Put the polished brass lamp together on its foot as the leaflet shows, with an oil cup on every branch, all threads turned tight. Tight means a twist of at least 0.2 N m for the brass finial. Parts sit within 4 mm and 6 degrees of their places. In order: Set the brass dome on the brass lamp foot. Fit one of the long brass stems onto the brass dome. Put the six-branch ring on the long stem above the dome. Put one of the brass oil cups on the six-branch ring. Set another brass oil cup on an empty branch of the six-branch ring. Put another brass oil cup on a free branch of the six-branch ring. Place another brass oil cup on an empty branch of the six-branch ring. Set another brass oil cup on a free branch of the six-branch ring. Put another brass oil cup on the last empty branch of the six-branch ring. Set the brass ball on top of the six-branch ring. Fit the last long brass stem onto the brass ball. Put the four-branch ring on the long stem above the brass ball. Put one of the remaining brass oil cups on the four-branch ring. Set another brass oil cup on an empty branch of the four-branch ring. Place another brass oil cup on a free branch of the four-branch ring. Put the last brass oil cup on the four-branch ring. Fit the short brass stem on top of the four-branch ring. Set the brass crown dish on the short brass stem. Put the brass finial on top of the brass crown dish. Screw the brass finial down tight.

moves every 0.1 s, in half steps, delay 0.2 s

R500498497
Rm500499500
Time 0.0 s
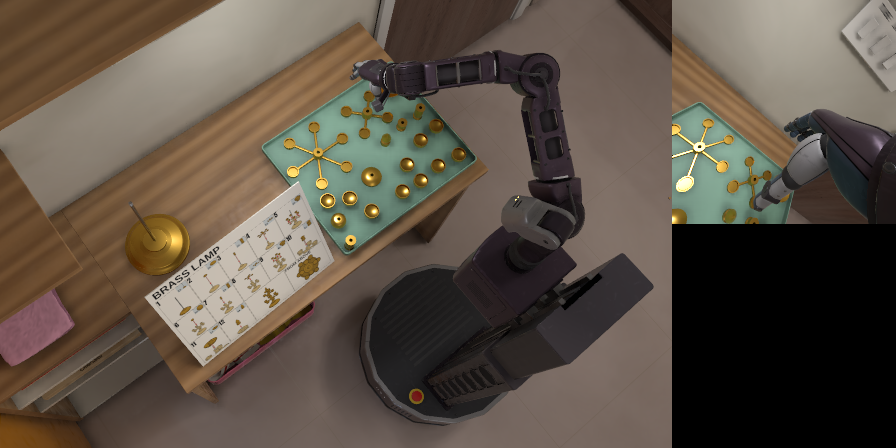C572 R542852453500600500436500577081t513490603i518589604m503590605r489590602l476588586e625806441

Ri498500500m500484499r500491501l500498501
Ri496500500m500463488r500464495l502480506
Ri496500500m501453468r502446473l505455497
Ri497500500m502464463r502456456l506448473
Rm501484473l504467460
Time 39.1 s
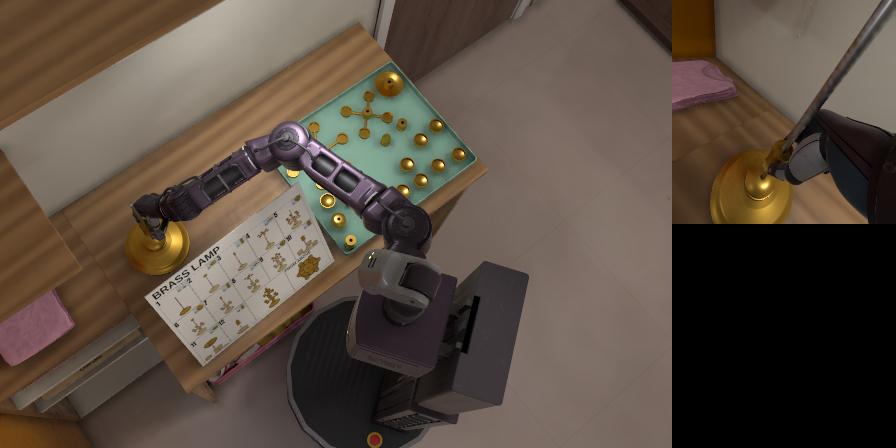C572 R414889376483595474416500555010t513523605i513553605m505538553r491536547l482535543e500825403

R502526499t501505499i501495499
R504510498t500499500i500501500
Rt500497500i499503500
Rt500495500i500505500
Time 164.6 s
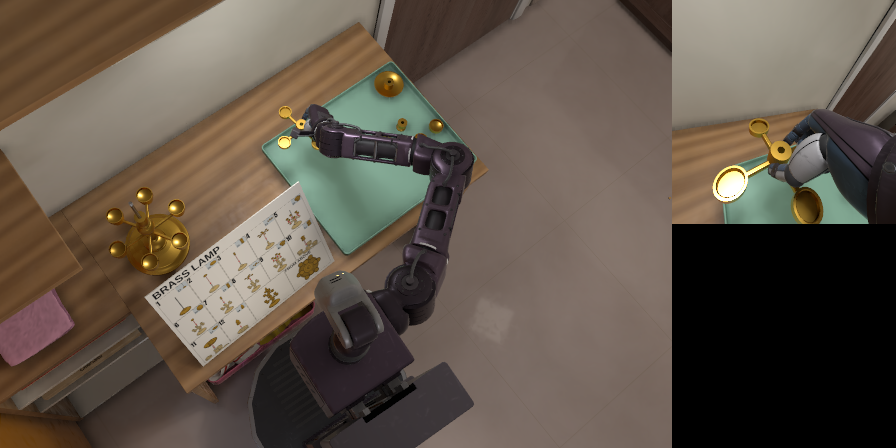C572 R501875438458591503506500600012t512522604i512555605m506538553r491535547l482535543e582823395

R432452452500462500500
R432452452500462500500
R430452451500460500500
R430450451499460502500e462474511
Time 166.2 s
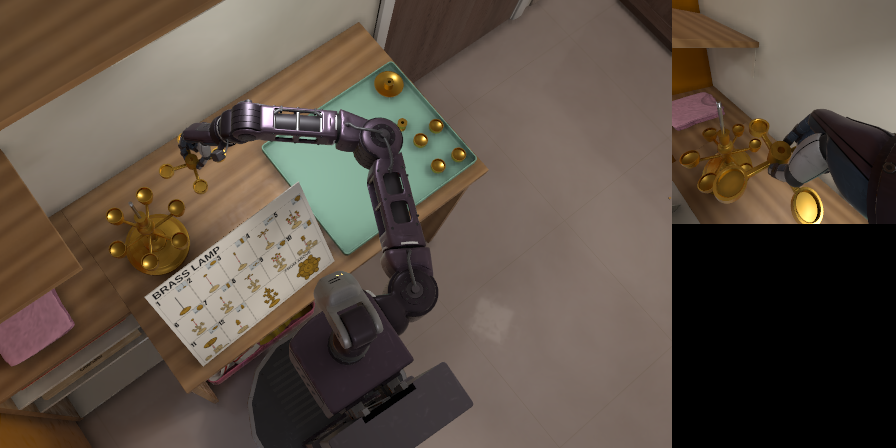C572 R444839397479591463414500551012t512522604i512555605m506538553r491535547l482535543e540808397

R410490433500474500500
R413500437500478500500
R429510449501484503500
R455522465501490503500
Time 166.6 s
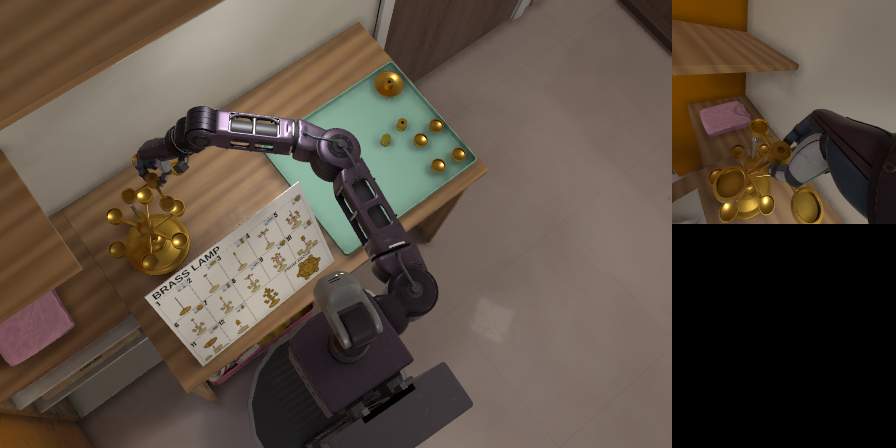C572 R425835384488591459404501530012t512522604i512555605m506538553r491535547l482535543e518807389

R479520483e477504483
R494512495e496498494
hold
hold
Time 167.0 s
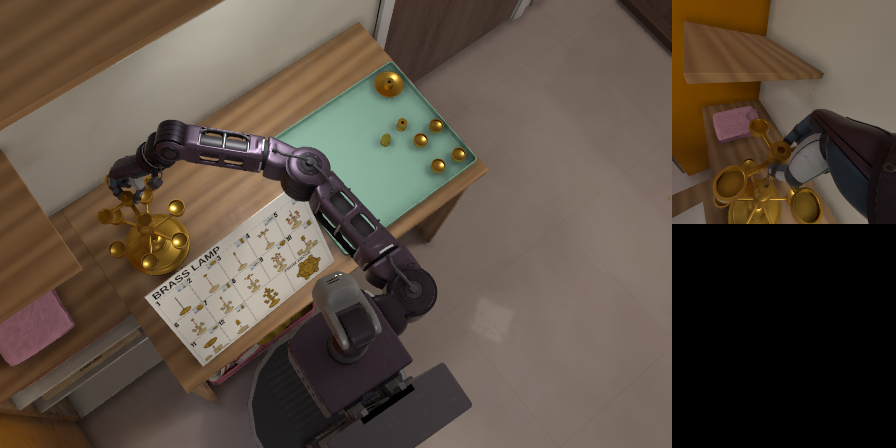C572 R414839376491591459402500521012t512522604i512555605m506538553r491535547l482535543e507809380

hold
hold
hold
R504496497
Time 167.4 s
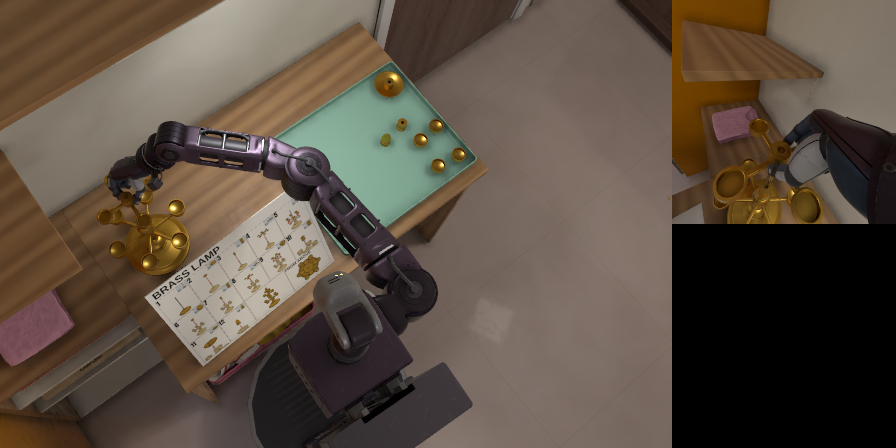C572 R414839376491591459402500522012t512522604i512555605m506538553r491535547l482535543e507808380

R504498497
hold
hold
hold
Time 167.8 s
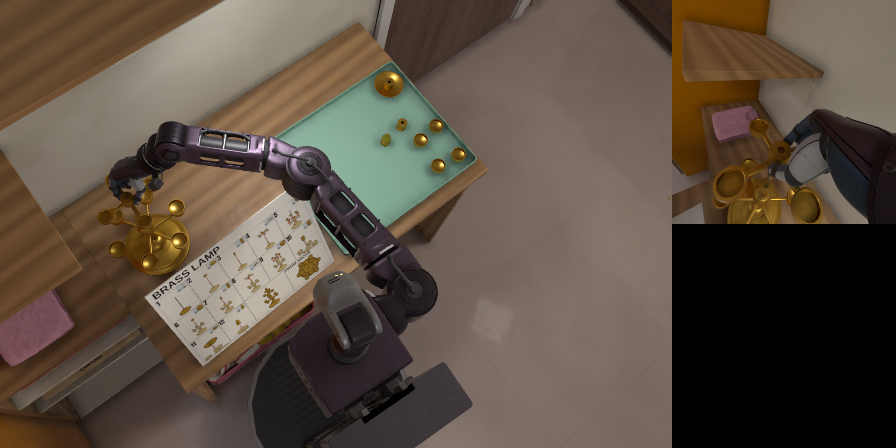C572 R414839376491591459402500522012t512522604i512555605m506538553r491535547l482535543e507808381

R501504498
R499510497
R499516497
R502522496
R502540496
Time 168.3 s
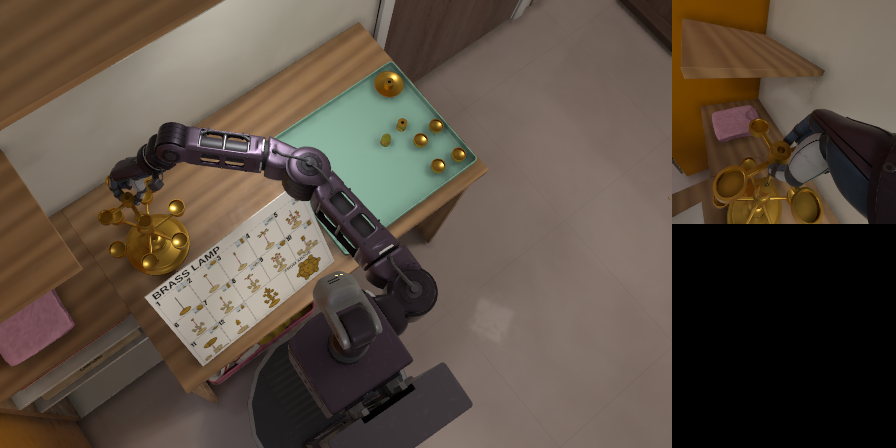C572 R414841376491591459402500522012t512522604i512555605m506538553r491535547l482535543e507809381

R501558498
R501574498
R501580498
R501566498
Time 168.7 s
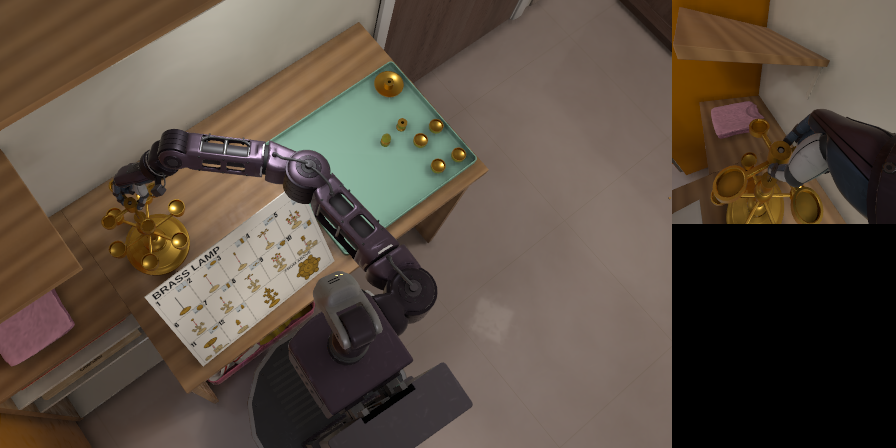C572 R414849376491591459402500522012t513522604i512555605m506538553r491535547l482535543e507814381

R501546498t502520494i503480493r500501500
R502522496t501507498i501493498
R502510496t500499500i500501500r500499500
Rt500497500i500503500r500499500
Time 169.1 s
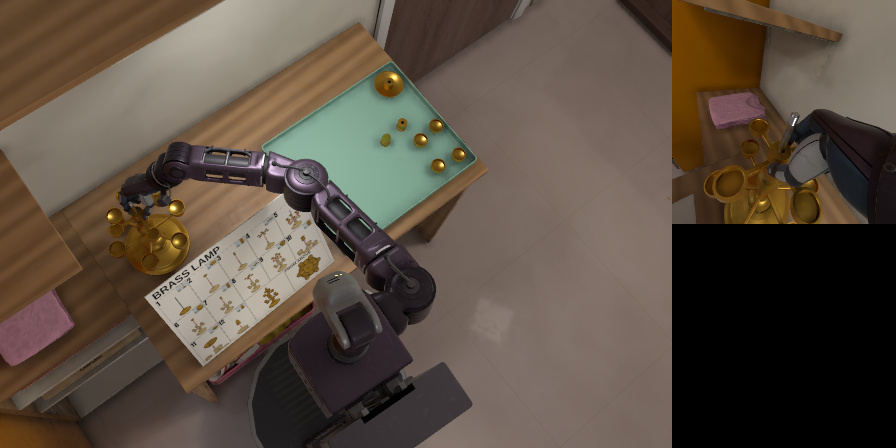C572 R414863376491591459402500522012t513522604i512555605m506538553r491535547l482535543e507823380

Rt500495500i500505500
Rt500492500i500508500m500499504r500500503l501498502
Rt500494500m500498506r500499503l500499502
Rt500497500i500504500m500498506r500499506l500499505
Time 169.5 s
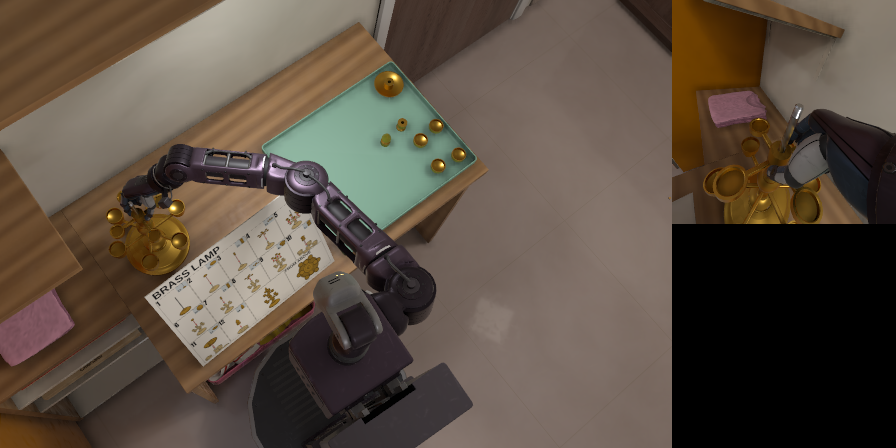C572 R414865376490591459402500522017t512519604i512559605m506538553r491535547l482535543e507824380

R499498497m500500505l500500503
R500488504m500501504
R504470515i500499500r500500502l500500501e502476505
R512460535t500493500i500507500r500500502l500500501
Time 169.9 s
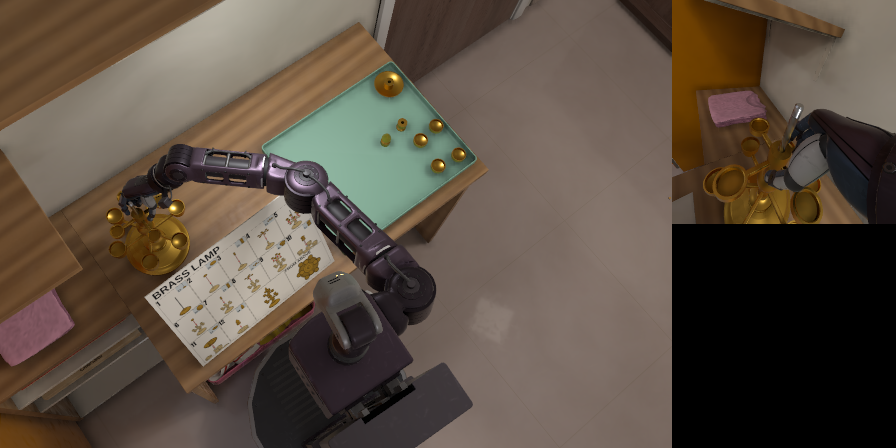C572 R414865376491591459402500522024t512514604i512565605m506536559r491533552l482534547e507824379

R524462558501502498500l500500501
R543478567503506499500l500500501
R567498559504512500500
R590514547505516498500
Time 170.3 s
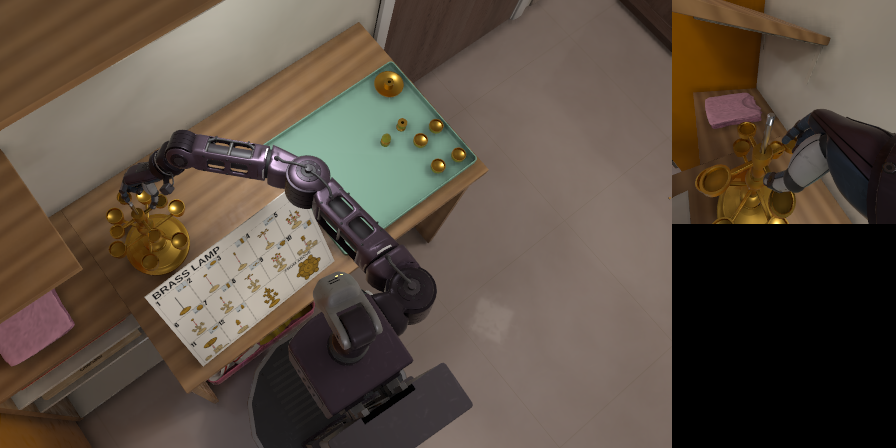C572 R417858385491591459403500523033t512508604i512571605m506537562r491533555l482534548e510819383

R601522539506520496500e613498556
R604528534506520496500e609496545
R602528533506520496500l501499501e608494534
R604526534506520496500
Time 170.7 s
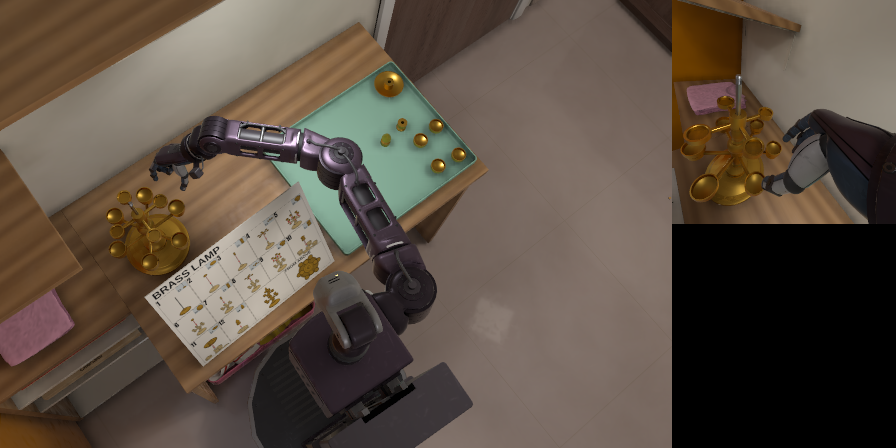C572 R433860395487592464406500533035t512507604i512572605m506537562r491533555l481534549e527819393

R603526535506520496500
R604528534506520496500
R602528533507520494500
R602526533507520494500
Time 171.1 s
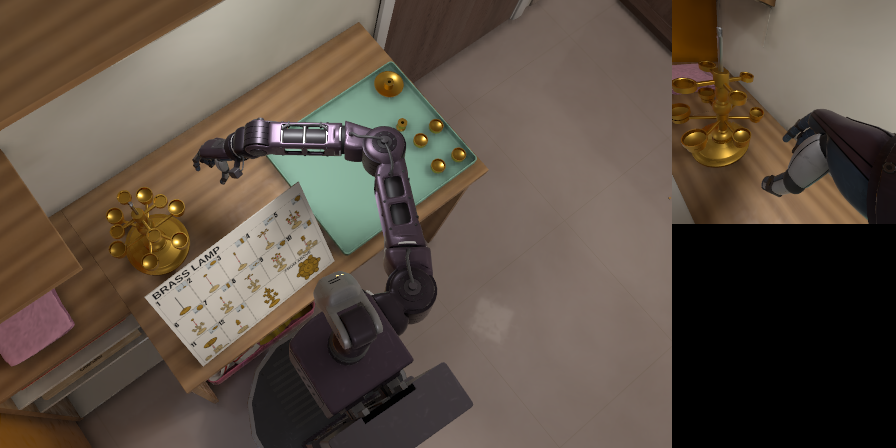C572 R455866403484594471412499547035t512506604i512572605m506537562r491533555l482533550e549819399

R601528535505522494500
R601528535505522494500e582500486
R601526535505520494500e582496481
R601526535505520494500e579496478
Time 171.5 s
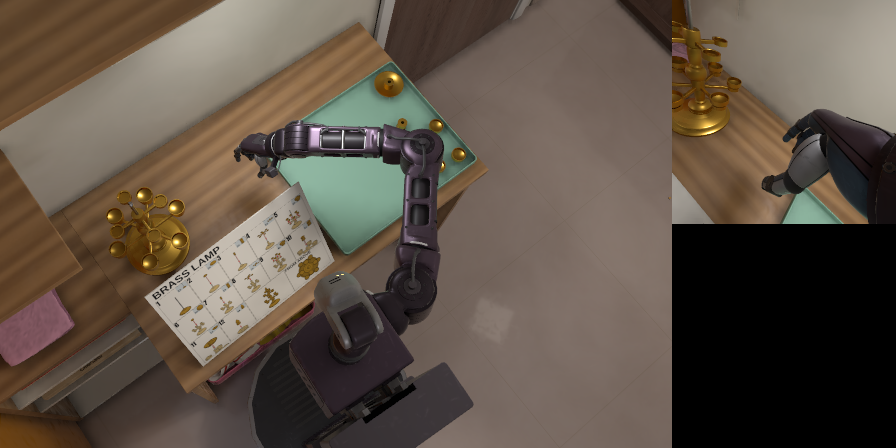C572 R476872411483596478420499560035t512506604i512572605m506537562r491533555l482533550e569820398

R601528535505520494500
R601528535505520494500
R601526535505520494500
R601526535505522494500
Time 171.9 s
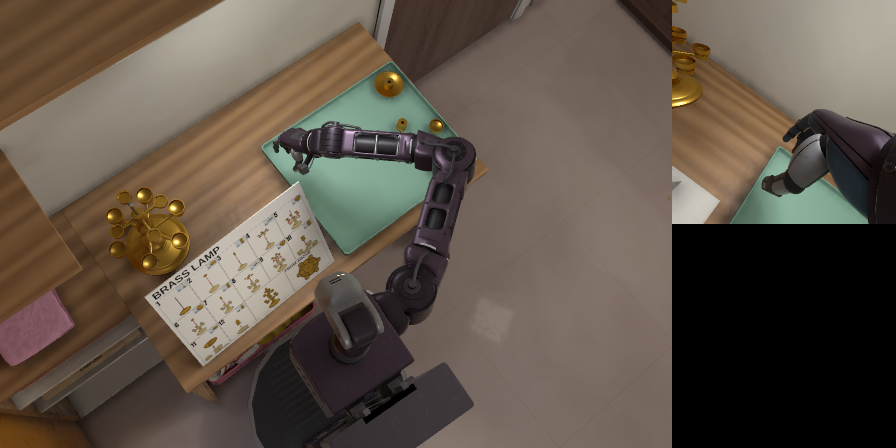C572 R498878420484597484430500571035t512506604i512572605m506537562r491533555l482533550e585820394

R603526535505522494500
R603528535503522493500
R601528535503520493500
R598526536503520493500
